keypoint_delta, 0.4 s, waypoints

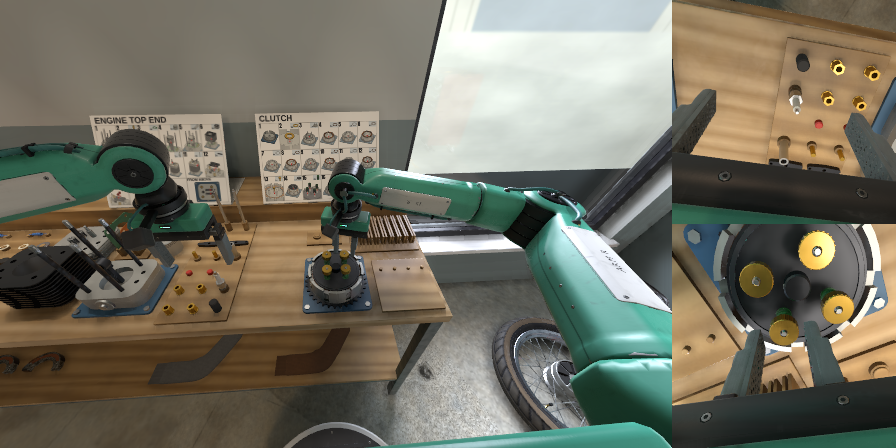R 23 443 409, 0 100 0, -98 0 21, 34. L -275 346 295, 0 100 1, -100 0 -5, 110. Base. Camera 547, 0 65 76, 100 0 0

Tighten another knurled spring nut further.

R500510500491500544510500456 L500500500500500500500500500 B500500500
